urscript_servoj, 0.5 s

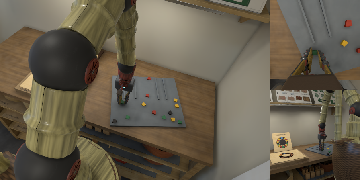R joints -11 32 34 95 1 17 -6, 541 100 926, 1 1 -100, 26 -96 -1, 21. Torso joints 415. Base. Camera -10 -185 1768, 60 24 -76, 49 -86 11
servoj([-0.1883, 0.5656, 0.5966, 1.6596, 0.0257, 0.3019, -0.1032])
rq_move(215)
set_torso([0.415])
set_base([0.000, 0.000, 0.0000])

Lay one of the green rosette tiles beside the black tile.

servoj([-0.3602, 0.5210, 0.5694, 1.6692, 0.0655, 0.3773, -0.0422])
rq_move(222)
